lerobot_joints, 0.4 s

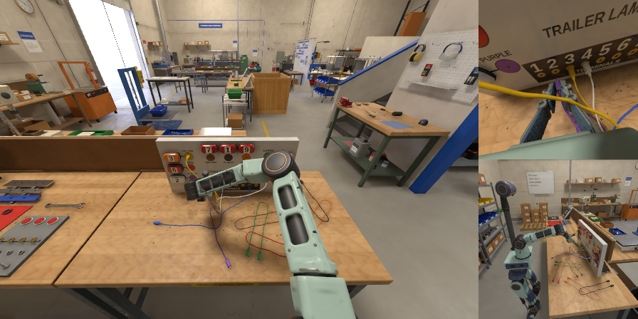R joints 3 72 60 94 -123 64 106, 657 313 80, 71 0 -70, 1 -100 2, 13. Torso joints 433. Base. Head 0 34. Camera 9 135 728, 83 0 -56, 0 -100 0
{"j1.pos": 2.8, "j2.pos": 72.2, "j3.pos": 59.9, "j4.pos": 93.7, "j5.pos": -123.1, "j6.pos": 63.7, "j7.pos": 105.6, "grip.pos": 9, "t1.pos": 433.2, "forward.pos": 0.0, "left.pos": 0.0, "turn_left.pos": 0.0, "pan.pos": 0.0, "tilt.pos": 34.1}

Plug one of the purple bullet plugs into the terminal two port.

{"j1.pos": 2.9, "j2.pos": 72.4, "j3.pos": 59.6, "j4.pos": 93.1, "j5.pos": -123.5, "j6.pos": 63.0, "j7.pos": 105.2, "grip.pos": 0, "t1.pos": 433.2, "forward.pos": 0.0, "left.pos": 0.0, "turn_left.pos": 0.0, "pan.pos": 0.0, "tilt.pos": 34.1}
